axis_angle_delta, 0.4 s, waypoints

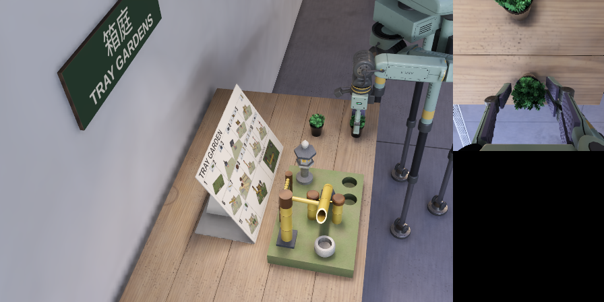R 477 158 907, 0 0 -100, -68 -73 0, 63. Base. Camera 1395 1166 2091, -27 -67 -69, -88 46 -10

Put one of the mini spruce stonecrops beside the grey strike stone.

position: 0.0 0.0 0.0; rotation: 0.99 0.00 -0.11 0.1; gripper: 5.0
